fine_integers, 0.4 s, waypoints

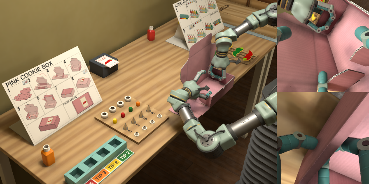R 532 -38 25, 1 -5 -100, -13 99 -5, 5, tips 0 -16 132, 6 5 130, -6 5 130. L 496 168 104, 18 -96 -19, -87 -6 -49, 106, tips 0 61 146, 52 -30 147, -53 -30 146. Base. Camera -359 1406 1123, 59 -56 -59, -68 -73 1
53233,-3792,2495,-2014,31297,-860,517,0,-1628,13191,607,508,13011,-558,509,12977,49585,16791,10409,12040,-17049,15616,10562,0,6127,14628,5246,-3021,14672,-5263,-3009,14640,0,0,0

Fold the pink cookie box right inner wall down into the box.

53469,-3879,2497,-1984,31257,-1115,51,0,-224,12155,-955,-560,11550,905,-560,11609,49776,17256,11083,12350,-16787,15524,12733,0,6903,14621,5273,-3095,14703,-8041,-2646,14050,76,16,1
